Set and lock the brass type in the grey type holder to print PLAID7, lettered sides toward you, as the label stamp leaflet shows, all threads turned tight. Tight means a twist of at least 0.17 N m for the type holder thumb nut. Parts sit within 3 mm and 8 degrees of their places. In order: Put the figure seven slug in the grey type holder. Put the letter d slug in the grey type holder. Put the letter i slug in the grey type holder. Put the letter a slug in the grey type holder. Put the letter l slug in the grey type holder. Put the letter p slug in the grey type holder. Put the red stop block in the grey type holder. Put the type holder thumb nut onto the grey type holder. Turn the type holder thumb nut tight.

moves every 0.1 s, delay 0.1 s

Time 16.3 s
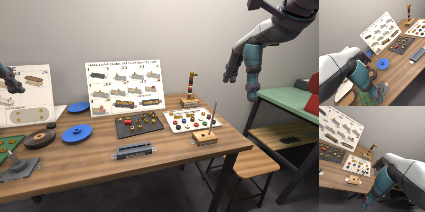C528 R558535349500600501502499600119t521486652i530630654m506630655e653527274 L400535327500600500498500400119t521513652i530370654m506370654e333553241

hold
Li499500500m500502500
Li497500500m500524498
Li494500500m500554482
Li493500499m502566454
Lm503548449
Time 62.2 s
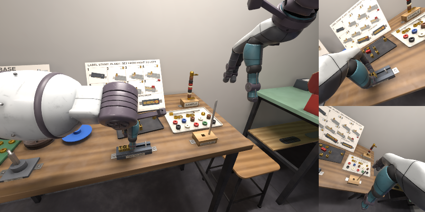C528 R558535349500600501502499600119t521486652i530630654m506630655e653528275 L475592351500600503532502405004t522460653i524427655m509444579e370532302

L498505500
L499504500
L499503500
hold
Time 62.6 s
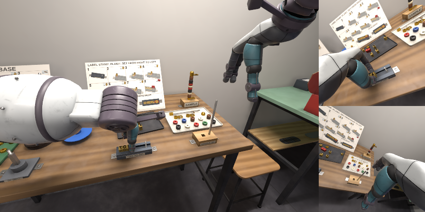C528 R558535349500600501502499600119t521486652i530630654m506630655e653528275 L474594351500600503533502406004t522460653i524427655m509444579e370533302

hold
Li501508497
Lt500496499i500504499
Lt500501500i500500501
Li500499500
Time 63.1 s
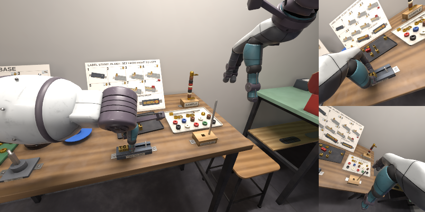C528 R558535349500600501502499600119t521486652i530630654m506630655e653528275 L474594351500600503533502406004t522460653i524426655m509444579e370534302

Lt500501500
Li500499499
Lt500501500i500498500
Lt500502500i500498500
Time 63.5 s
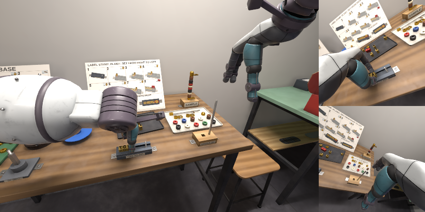C528 R558535349500600501502499600119t521486652i530630654m506630655e653528275 L474594351500600503533502406007t522462653i524425655m509444579e370534302

hold
L500497500i499497500m500501504
L500492500m500502508
L499486501t500499500m500502509
L498482504m500500505
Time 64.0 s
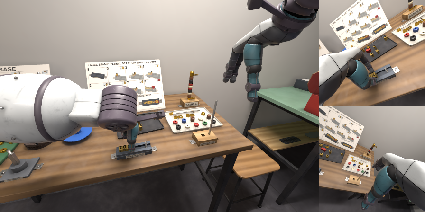C528 R558535349500600501502499600119t521486652i530630654m506630655e653528275 L474593351500600503533502406010t522464653i523421655m509446583e370533302

L494483513500501500500m500500503e495491495
L489489524m500500503e494494494
L482496538499502500500e491498492
L477499549499502500500m499500503e492501493
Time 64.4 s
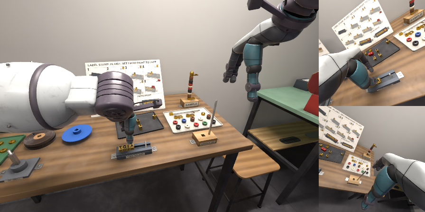C528 R558535349500600501502499600119t521486652i530630654m506630655e653528275 L472586356500600503532502405009t522463653i523420655m509447589e368530300

L474501555499503500500m499499502e493503494
L473503557500503500500m500499502e496507497
L473505558e499507500
L473507557501502499500e500507501
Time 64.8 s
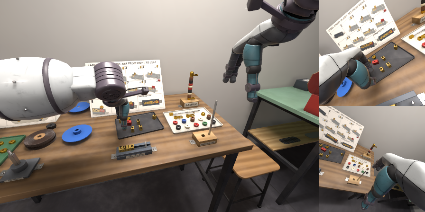C528 R558535349500600501502499600119t521486652i530630654m506630655e653528275 L462587377500600500528500404009t522463653i523420655m508446592e366532298

L477507550501503499500e504505504
L481508540501502500500e505505505
L487506527501501500500
L493504515
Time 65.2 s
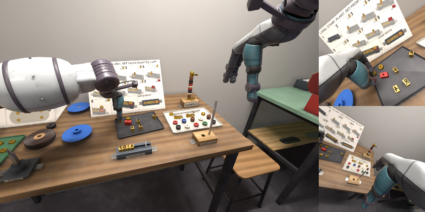C528 R558535349500600501502499600119t521486652i530630654m506630655e653528275 L452590398500600499525499403010t522463653i523420655m509446592e368534300

L497503506
L499503502
L500503501
L500502500
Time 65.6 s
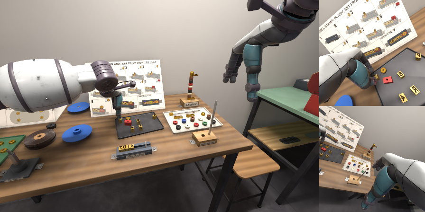C528 R558535349500600501502499600119t521486652i530630654m506630655e653528275 L450591402500600500525500403010t522463653i523420655m509446592e368535300

hold
hold
L500500500
hold
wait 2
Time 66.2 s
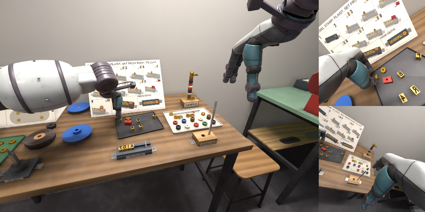C528 R558535349500600501502499600119t521486652i530630654m506630655e653528275 L450592402500600500525500403010t522463653i523420655m509446592e368535300

L500501500
L501503500
L501505499
L500506499
L500506500
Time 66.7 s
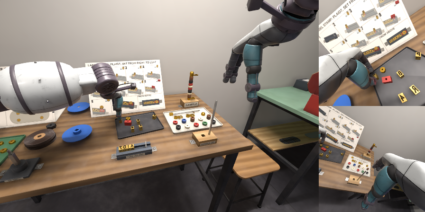C528 R558535349500600501502499600119t521486652i530630654m506630655e653528275 L450593402500600500525500403010t522463653i523420655m509446592e368536301

L500506500
L500507500
L500507500
L500506500
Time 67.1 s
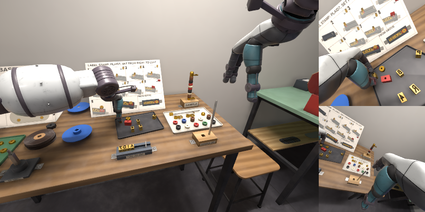C528 R558535349500600501502499600119t521486652i530630654m506630655e653528275 L450596402500600500525500403010t522463653i523420655m509446592e368537301

L500504500
L500503500
hold
hold
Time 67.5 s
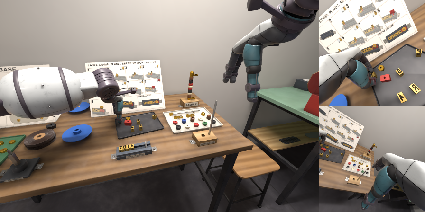C528 R558535349500600501502499600119t521486652i530630654m506630655e653528275 L450597402500600500525500403010t522463653i523420655m509446592e368538301

hold
Lt499499500i500503500
Lt500497500i501505500
Li501505500
Lt500497500i501506500
Lt500501500i500502499
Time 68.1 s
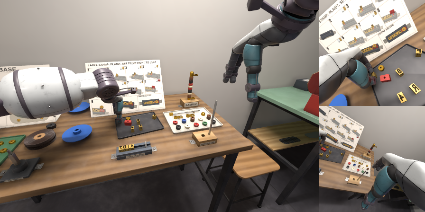C528 R558535349500600501502499600119t521486652i530630654m506630655e653528275 L450597402500600500525500403006t521461653i524424655m509446592e368538301

Lt500497499i500504498m500500499
Lt501493498i501507497m500500496
Lt501491498i501508498
L500497500m500500496
